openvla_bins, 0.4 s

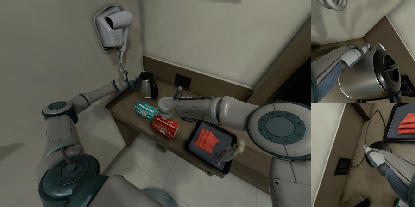R 127 -53 684, -8 -56 82, 80 46 39, 26, tips 56 104 74, 27 141 92, 4 150 97, -17 142 93, -40 121 80. L -88 -151 869, 93 4 36, 33 33 -89, 27, tips 69 -87 87, 31 -125 106, 6 -133 112, -20 -128 106, -45 -110 90. Camera 626, 0 -68 -74

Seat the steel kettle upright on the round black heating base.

128 128 128 128 128 128 71 128 128 128 128 128 128 128 128 128 128 128 128 128 128 128 177 136 121 127 154 157 73 128 128 128 128 128 128 128 128 128 128 129 128 129 131 131
